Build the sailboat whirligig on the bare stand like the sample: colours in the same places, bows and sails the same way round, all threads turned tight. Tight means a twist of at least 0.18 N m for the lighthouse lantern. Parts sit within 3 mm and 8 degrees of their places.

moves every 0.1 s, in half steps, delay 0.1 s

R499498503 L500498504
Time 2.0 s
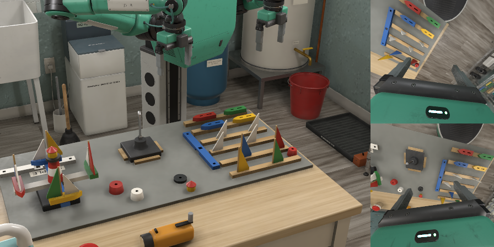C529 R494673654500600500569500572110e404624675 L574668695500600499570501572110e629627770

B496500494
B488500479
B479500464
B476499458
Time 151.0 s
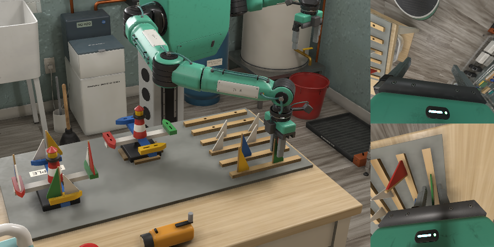C529 R579734628501600501543500410028e489673656 L618688752500600500578500563110e652651837

R498504501500500500471
hold
hold
hold
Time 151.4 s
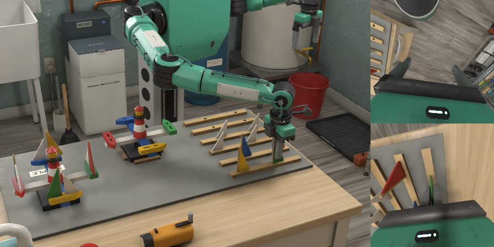C529 R579736629501600501543500410003e489674656 L618688752500600500578500563110e652651837

R496496502
R496480502
R496460500e504476500
R488440500500492500500
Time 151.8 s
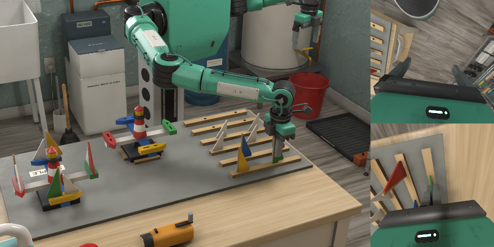C529 R579734629501600501543500410003e489674656 L618688752500600500578500563110e652651837

R478430501500482500500
R456436499500464500500
R436446496500446500500
R424448494502438499500
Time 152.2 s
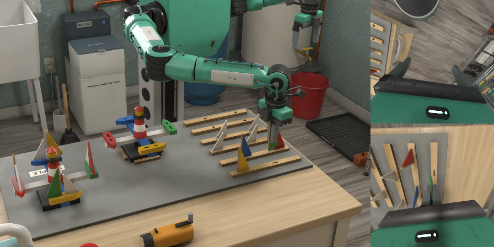C529 R572721628500600500560500420003e483667654 L618688752500600500578500563110e652650837

R419450494502434499500e429478487
R422456495500436500500e429476491
R430462497500440500500
R444474499500452500500
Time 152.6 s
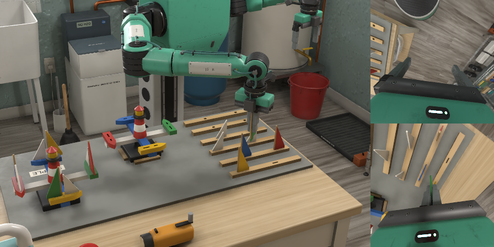C529 R555711627501600500591499458003e466662651 L618688752500600500578500563110e652651837

R459488500501466502500
R474496498501480502500
R481498499500486500500
R472500499500478500500
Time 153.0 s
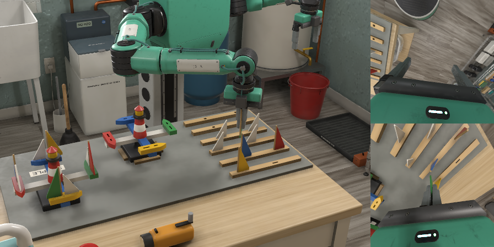C529 R548708626501600501598499479003e457661650 L618688752500600500578500563110e652651837

R456500499500464500500
R437500498500450500500
R426500497500440500500
R420502496500434500500e433504507
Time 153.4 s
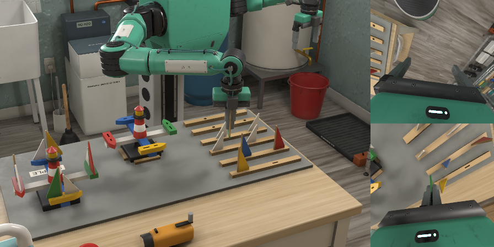C529 R537709625501600500599499511003e448662650 L618688752500600500578500563110e652651837

R420502496500432500500e431502511
R420502496500432500500e434500513
R420502496500432500500
R420502496500432500500
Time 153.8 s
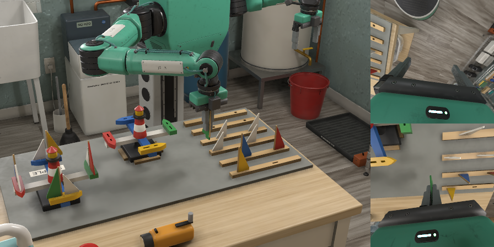C529 R522710624501600500585499553003e432663653 L618688752500600500578500563110e652651837

R420502496500432500500
R420502496500432500500
R420502496500432500500e438502525
R420502496500432500500e444496526
